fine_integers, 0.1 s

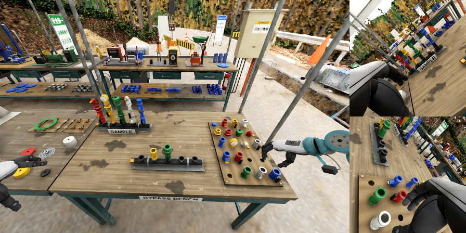R 394 -475 130, 0 1 -100, 83 56 1, 42, tips 15 18 125, 24 75 125, 6 75 126. L 373 389 229, 26 -2 -97, -96 10 -26, 96, tips 15 12 123, 21 -106 124, 4 -106 125. Base. Head -8 38. Camera 134 -12 619, 78 -11 -61, -14 -99 0
39419,-47452,13050,14755,27734,141,4199,1517,1835,12460,2373,7522,12514,624,7546,12555,37293,38929,22932,-19758,21912,-2859,9600,1519,1202,12309,2117,-10567,12423,410,-10621,12529,0,0,0,-1393,6607

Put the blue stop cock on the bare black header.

38365,-51354,10350,14536,27838,39,4225,1527,1808,12461,2369,7528,12512,624,7552,12551,37298,38932,22917,-19762,21910,-2847,9600,1519,1202,12309,2117,-10567,12423,410,-10621,12529,-3,-14,-1,-1379,6605
